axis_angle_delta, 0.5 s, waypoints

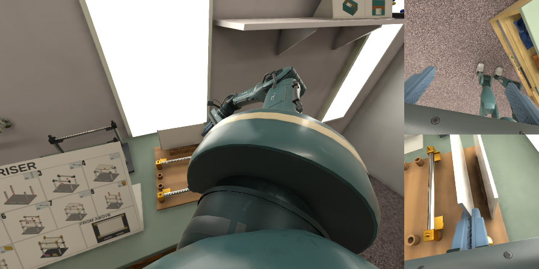R 329 -632 93, 53 47 -71, 66 -75 0, 3. L 415 339 300, 0 0 -100, 0 -100 0, 110. Base. Head -64 38. Camera 67 -78 571, 34 -70 -62, -90 -44 0

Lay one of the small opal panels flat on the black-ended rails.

right position: 0.9 0.9 9.7; rotation: -0.52 -0.80 -0.29 4.4; gripper: 0.0
left position: 0.0 0.0 0.0
base: 0.0 0.0 0.0
